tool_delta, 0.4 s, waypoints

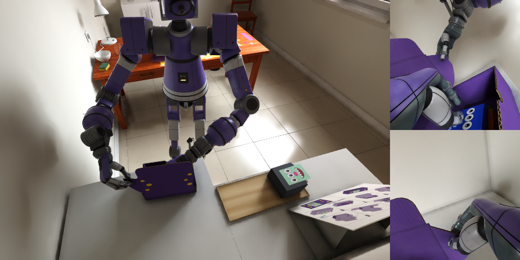R -260 664 331, 75 65 -14, -19 1 -98, 0, tips 15 40 124, 21 53 125, 4 53 124, -13 53 122. L -134 775 403, -44 85 -30, 70 53 48, 12, tips 16 -34 124, 21 -61 125, 4 -61 125, -13 -62 121. Base. Camera 1644, -1 75 67, 100 1 0

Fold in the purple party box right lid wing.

R503481504462502530501t504531485i499483492m501492496r502493497 L501511508497500500530t499529503i500499500r500501500 B500500500
